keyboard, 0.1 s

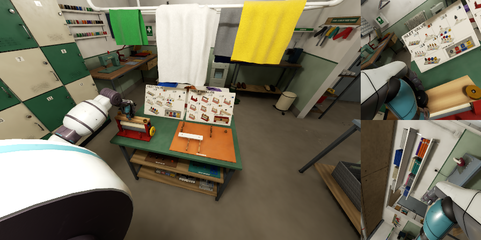R 648 340 -163, 25 -15 96, 97 -3 -25, 119, tips 21 -14 152, 30 130 154, 6 130 155. L -380 554 745, 0 100 0, -4 0 -100, 44, tips 22 -26 153, 31 -91 155, 6 -91 154. Base. Head 37 39. Camera 751, 0 63 78, 100 0 0

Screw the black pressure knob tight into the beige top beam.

L> w1 q10 x3 thumb 0 -2 0 index -1 4 -1 middle 0 2 0
